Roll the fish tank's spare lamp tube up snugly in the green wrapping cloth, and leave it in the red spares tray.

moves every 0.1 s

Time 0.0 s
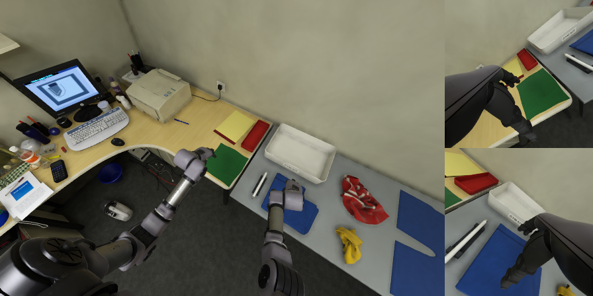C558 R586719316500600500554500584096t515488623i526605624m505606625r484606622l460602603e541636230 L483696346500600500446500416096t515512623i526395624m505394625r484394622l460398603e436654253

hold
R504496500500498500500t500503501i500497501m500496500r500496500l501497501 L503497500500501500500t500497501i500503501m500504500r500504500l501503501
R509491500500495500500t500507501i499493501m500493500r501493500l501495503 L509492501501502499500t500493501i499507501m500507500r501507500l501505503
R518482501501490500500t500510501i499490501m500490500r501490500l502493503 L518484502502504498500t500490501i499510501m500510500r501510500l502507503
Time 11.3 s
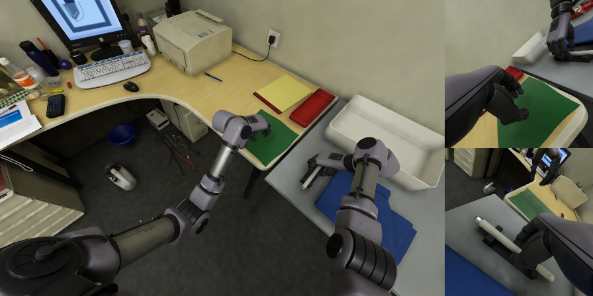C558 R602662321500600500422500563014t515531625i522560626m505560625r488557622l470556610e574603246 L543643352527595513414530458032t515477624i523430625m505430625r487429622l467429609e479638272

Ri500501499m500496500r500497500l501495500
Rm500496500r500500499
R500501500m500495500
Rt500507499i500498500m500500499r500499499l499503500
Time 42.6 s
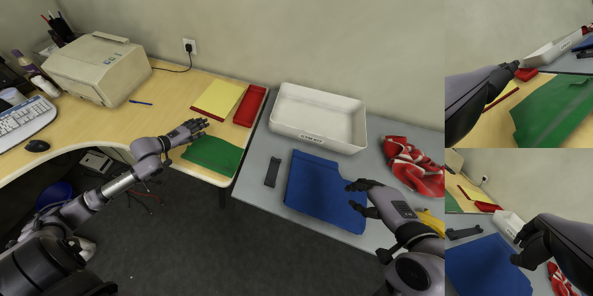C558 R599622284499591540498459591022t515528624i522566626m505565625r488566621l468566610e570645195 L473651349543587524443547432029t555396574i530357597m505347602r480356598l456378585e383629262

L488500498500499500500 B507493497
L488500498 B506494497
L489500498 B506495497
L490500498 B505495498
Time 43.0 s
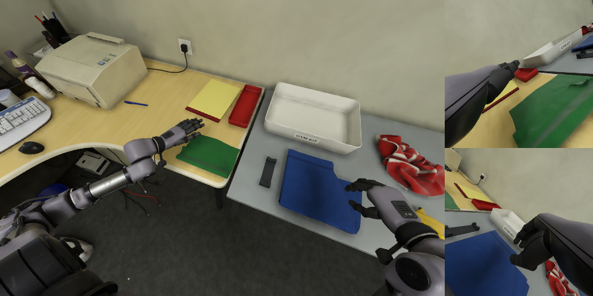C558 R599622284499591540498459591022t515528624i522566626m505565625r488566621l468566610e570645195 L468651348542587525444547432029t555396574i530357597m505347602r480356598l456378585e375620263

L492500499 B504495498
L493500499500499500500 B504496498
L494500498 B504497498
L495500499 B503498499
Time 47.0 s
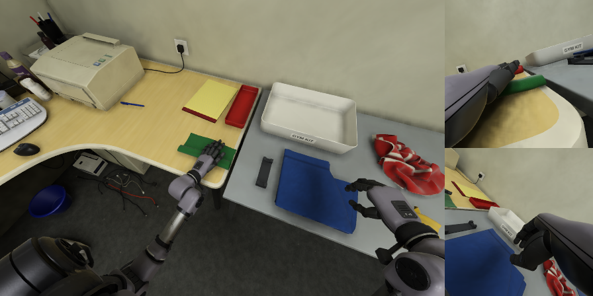C558 R599622284499591540498460591022t515528624i522566626m505565625r488566621l468566610e571645195 L499675336554576536478555419029t555396574i530357597m505347602r480356598l456379586e435654224

L509499520
L509499520
L509499521
L508498521l500499499
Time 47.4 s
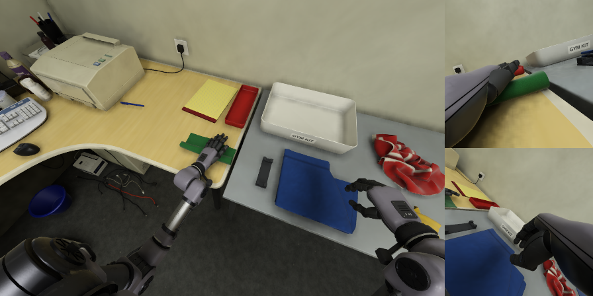C558 R599622284499591540498460591022t515528624i522566626m505565625r488566621l468566610e571645195 L503675345555575536478555419029t555396574i530357597m505347602r480356598l456379586e438655233

L508498520
L509499520
L509499520
L508499521
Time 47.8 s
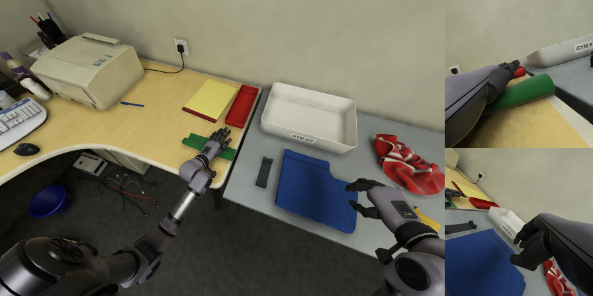C558 R599622284499591540498460591022t515528624i522566626m505565625r488566621l468566610e571645195 L506674353555576536478554419029t555396574i530357597m505347602r480356598l456378585e442655242

L507499519
L505496512
L502493502
L497489493
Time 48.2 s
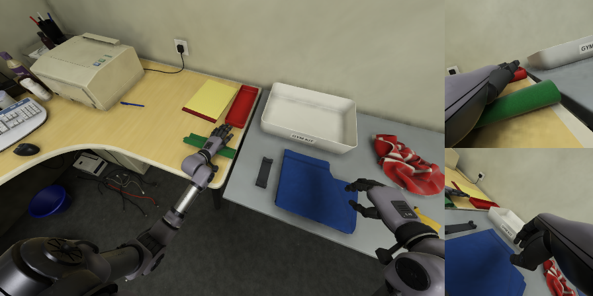C558 R599622284499591540498460591022t515528624i522566626m505565625r488566621l468566610e571645195 L508672358554576536478554419029t555396574i530357597m505347602r480356598l456378585e444655247

L493488484
L488492472
L484497461
L482501455
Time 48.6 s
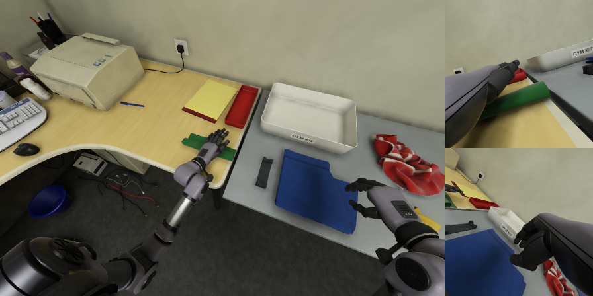C558 R599622284499591540498460591022t515528624i522566626m505565625r488566621l468566610e571645195 L503669345554576537479555419029t555396574i530357597m505347602r480356598l456378585e439655236

L482501456
L486500465
L490500476
L495500488
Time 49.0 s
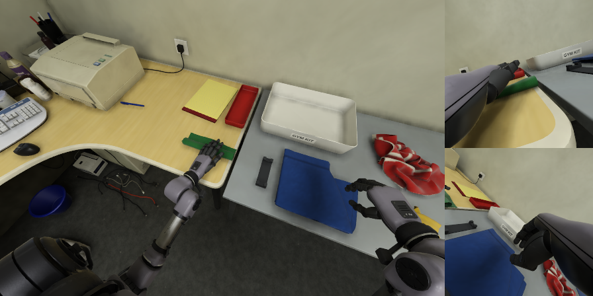C558 R599622284499591540498460591022t515528624i522566626m505565625r488566621l468566610e571645195 L497669331554575537479555419029t555396574i530357597m505347602r480356598l456378585e435653220

hold
hold
L500500500
L500502500
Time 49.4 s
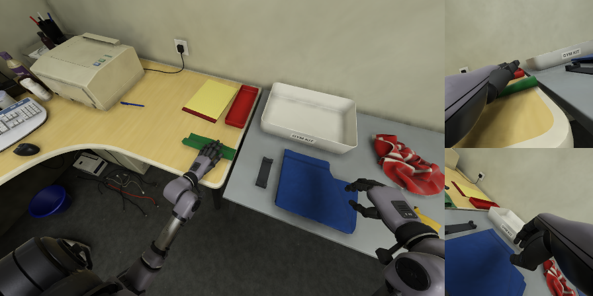C558 R599622284499591540498460591022t515528624i522566626m505565625r488566621l468566610e571645195 L497669331555575537479555419029t555396574i530357597m505347602r480356598l456378585e434653219

L501509504500499500500
L503516508
L502513507500499500500
L501506504
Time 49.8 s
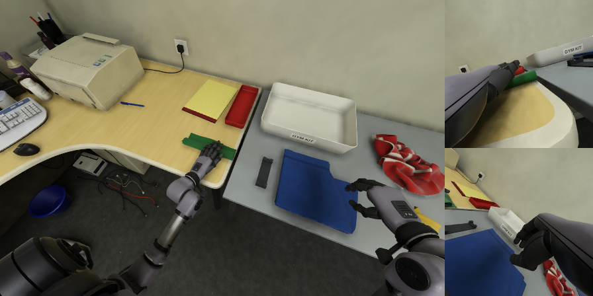C558 R599622284499591540498459591022t515528624i522566626m505565625r488566621l468566610e571645195 L498674333554575537480555419029t555396574i530357597m505347602r480356598l456377584e435653221

L501502504
L503502507l500501501
L505502513l500501502
L507502518
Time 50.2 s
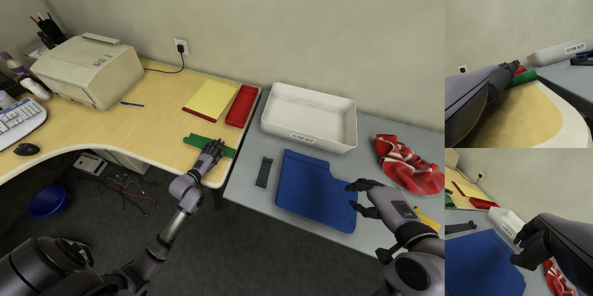C558 R599622284499591540498460591022t515528624i522566626m505565625r488566621l468566610e571645195 L499674337554575538480555419029t555396574i530357597m505347602r480356598l455376584e436654225

L508502520l501502503
L508502519l500502502
L508502518
L508501519l501502502
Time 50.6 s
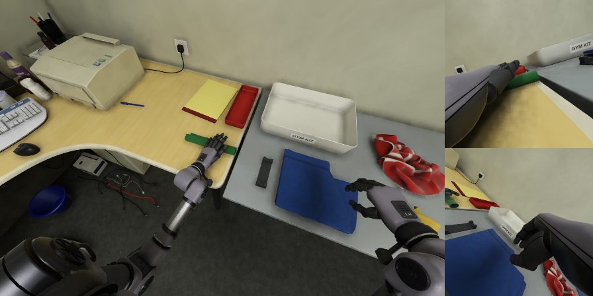C558 R599622284499591540498460591022t515528624i522566626m505565625r488566621l468566610e571645195 L503675346554575537480555419029t555396574i530357597m505347602r480356598l456377585e438655233

L508501520
L508501519
L508500519
L508499519
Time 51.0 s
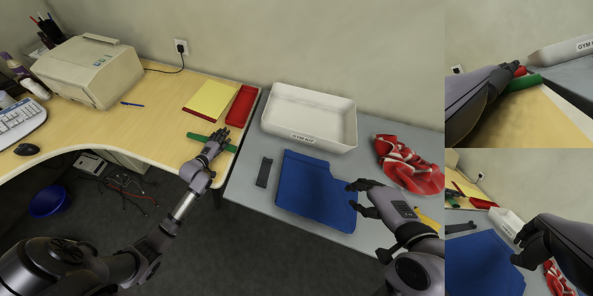C558 R599622284499591540498459591022t515528624i522566626m505565625r488566621l468566610e571645195 L505675353554576537480555419029t555396574i530357597m505347602r480356598l456379586e442655242

L508499520
L507499519
L507499519
L507498518
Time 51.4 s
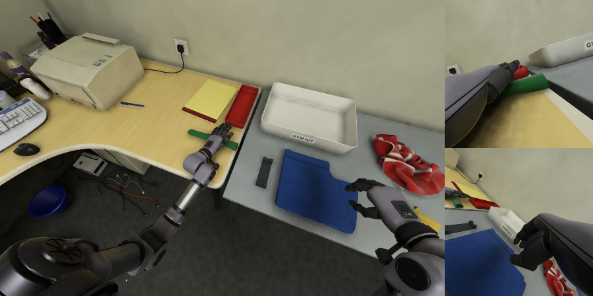C558 R599622284499591540498459591022t515528624i522566626m505565625r488566621l468566610e571645195 L508675361554576537480554419029t555396574i530357597m505347602r480356598l456379587e445654250

L505495512l500500499
L501490504500500501500l500499499
L495484498500500503500
L488480496500500506500
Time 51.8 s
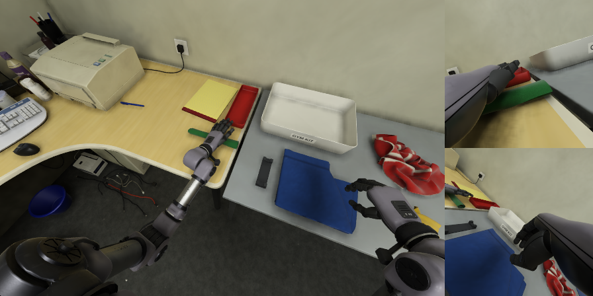C558 R599622284499591540498460591022t515528624i522566626m505565625r488566621l468566610e571645195 L508670364552577537478554419029t555396574i530357597m505347602r480356598l456378585e446654253

L479477494500501512500
L471474491500502517500
L467474489500503520500
L468476490500503520500
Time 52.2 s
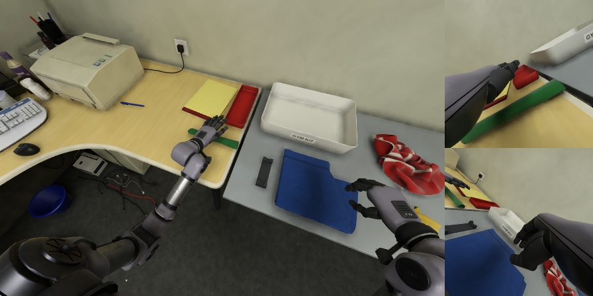C558 R599622284499591540498459591022t515528624i522566626m505565625r488566621l468566610e571645195 L495659360532588536463547420029t555396574i530357597m505347602r480356598l456378586e438654254

L474480492500502516500
L481485494500501511500
L490493497500501506500
L497498499
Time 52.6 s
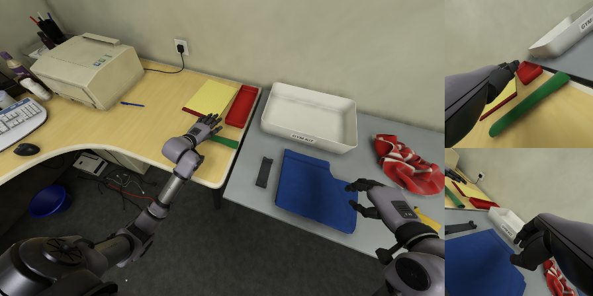C558 R599622284499591540498460591022t515528624i522566626m505565625r488566621l468566610e571645195 L488654358520591536456541420029t555396574i530357597m505347602r480356598l456378586e433653256

L500500500500500501500
hold
hold
hold
Lt511508504i499504505m500502503
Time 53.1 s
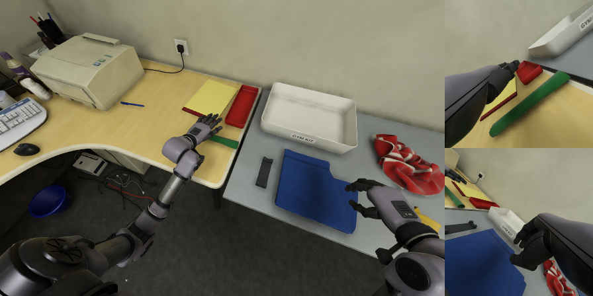C558 R599622284499591540498460591022t515528624i522566626m505565625r488566621l468566610e571645195 L488654358520591536455541420029t555396574i530357597m505347602r480356598l456378586e433653256

Lt523533521i498513514m500513512r501505506l500501501
Lt515563539i497528523m500524518r502514513l501506507
Lt481586546i497530521m500535518r503528520l503513513
Lt442587531i498521513m500534512r503525515l503515514
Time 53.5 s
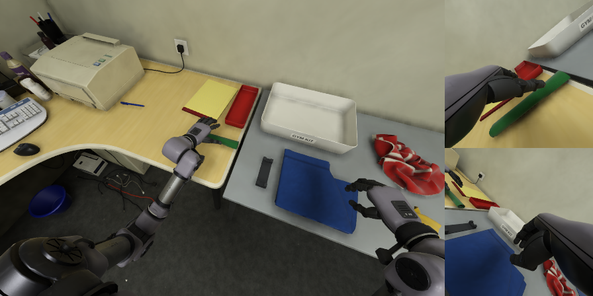C558 R599622284499591540498460591022t515528624i522566626m505565625r488566621l468566610e571645195 L488654358520591536455541420071t564467618i527386621m505377622r482376614l458387595e433653256

Lt448555514i499513506m500523506r502517509
Lt469531499r501513505l501505504
Lt487512497l501505503
Lt492501499i500502501m500503500r501508502l501505503
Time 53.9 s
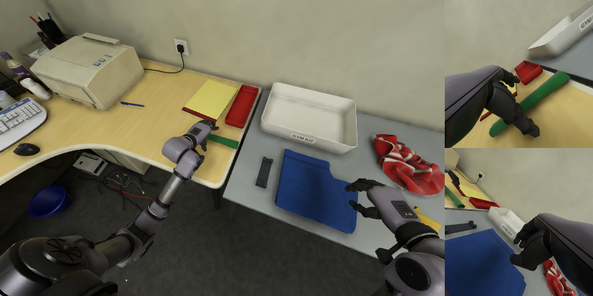C558 R599622284499591540498460591022t515528624i522566626m505565625r488566621l468566610e571645195 L488654358520591536455541420096t519511624i526394624m505393625r484392621l460396602e433653256

L501500501498500501500t494494500i500505501m500506500r501508501l501506504
L502501503497500503500t497490501i499508501m500509500r501509500l502507504
L504501506495500505500t499489500i499510500m500510500r501510500l502508504
L505501508493500506500t500489500i499510500m500511500r501510500l502508503
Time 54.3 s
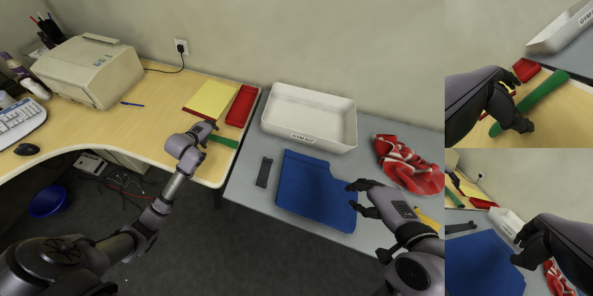C558 R599622284499591540498460591022t515528624i522566626m505565625r488566621l468566610e571645195 L489655359515594530454534418080t515499624i525405625m505403625r485403622l462405607e436653259

L506502510491500508500t500489500i499510500m500511500r501511500l502508503
L506503510491500508500t500489500i499510500m500511500r501511500l502509502
L506503509491500508500t500493500i499511500m500511500r501511500l502509501
L505502509491500508500t500494500i500505500m500505500r500505500
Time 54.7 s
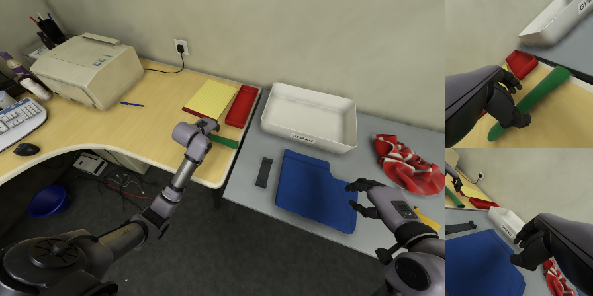C558 R599622284499591540498459591022t515528624i522566626m505565625r488566621l468566610e571645195 L491656362506598519451520415057t515488624i524416625m505415625r486415622l464415609e445650268

L506502509491500509500i500505500m500505500r500505500l501504500
L506503508492500508500t500499500i500501500m500501500r500504500l501503500
L505505506494500506500t501490499i500506500m500503500
L502508504496500504500t500499500i500502500m500502500
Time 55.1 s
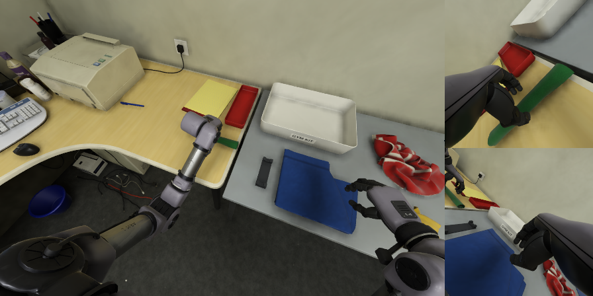C558 R599622284499591540498459591022t515528624i522566626m505565625r488566621l468566610e570645195 L493658366494600507450503414046t515482624i523422626m505420625r486421622l465421609e453646275

L501510502t500493500i500504500m500503500
L500511501t499504500i500499500m500501500
L500512500
L500511499
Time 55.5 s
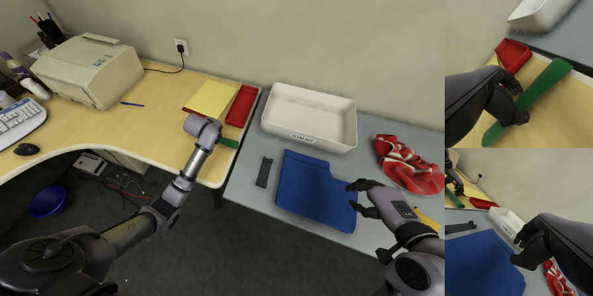C558 R599622284499591540498460591022t515528624i522566626m505565625r488566621l468566610e571645195 L493663366493600506449502414047t515483624i523422625m505422625r486421622l465421609e454646275

L500508500t500502500
L500505500
hold
L500501500
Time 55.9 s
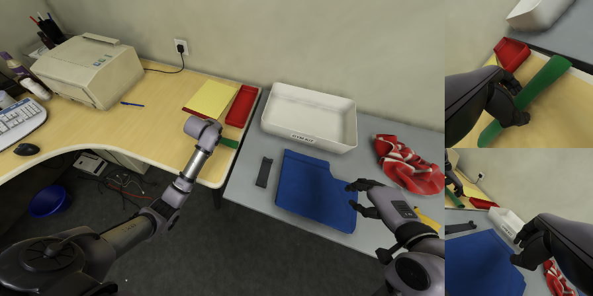C558 R599622284499591540498460591022t515528624i522566626m505565625r488566621l468566610e571645195 L493665366493600506449502414048t515484624i523422625m505421625r486421622l465421609e454646274

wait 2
Lt500499500i500502500m500502500r500502500l500502500
Lt500495500i500505500m500505500r500505500l501505500
hold
Li499505500m500505500r500505500l501505500
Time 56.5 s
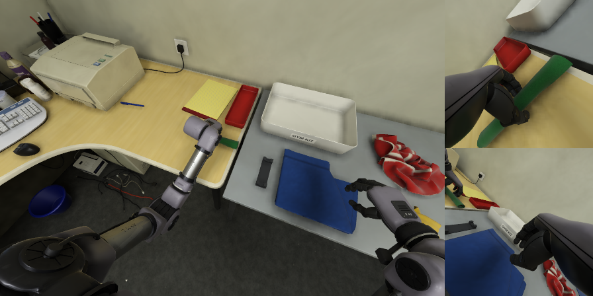C558 R599622284499591540498460591022t515528624i522566626m505565625r488566621l468566610e571645195 L493665366493600506449502414040t515481624i523426625m505426625r487426622l466425609e453646274

Lt500496500i499505500m500505500r500505500l501505500
Li500505500m500505500r500505500l501505500
Lt500497500i499506500m500505500r500505500l501505500
Lt500496500i499506500m500505500r500505500l501505500
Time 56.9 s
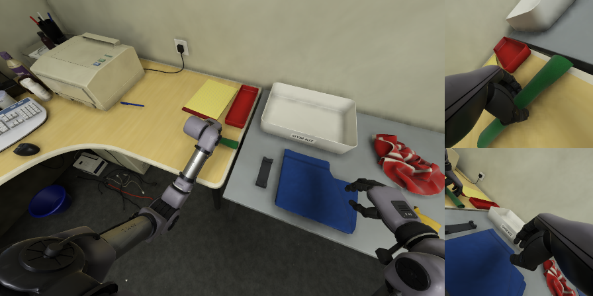C558 R599622284499591540498460591022t515528624i522566626m505565625r488566621l468566610e571645195 L493665366493600506449502414030t515477624i522432626m505432625r487432622l467431609e453646274

Li499506500m500505500r500505500l501505500
Lt500496500i499506500m500505500r500505500l501505500
Lt500496500i499506500m500505500r500505500l501505500
Lt500496500i499506500m500505500r500505500l501505500
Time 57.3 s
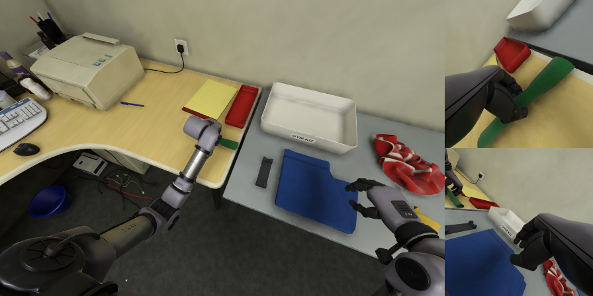C558 R599622284499591540498460591022t515528624i522566626m505565625r488566621l468566610e571645195 L493665366493600506449502414021t515474624i522438626m505438625r488438622l469437609e453646274

Lt500495500i499507499m500505500r500505500l501505500
Lt500495500i499508499m500505500r500505500l501505500
Lt501493500i499508499m500505500r500505500l501505500
Lt501493500i499507500m500506500r501506500l501505500
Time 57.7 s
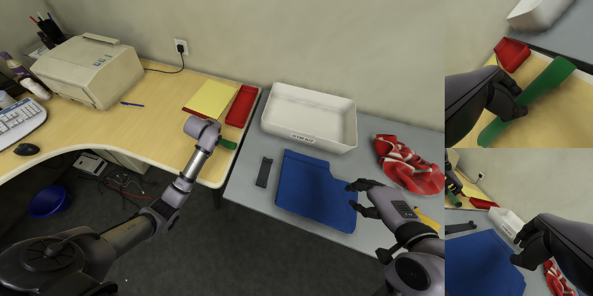C558 R599622284499591540498460591022t515528624i522566626m505565625r488566621l468566610e571645195 L493665366493600506449502414014t514472625i521443626m505443626r488443622l470443609e453646274

Lt501497499i499508499m500506499r501506500l501505500
Li500504499m500506499r501506499l501505500
Li500504498m500507499r501507499l501506500
Lr501506499
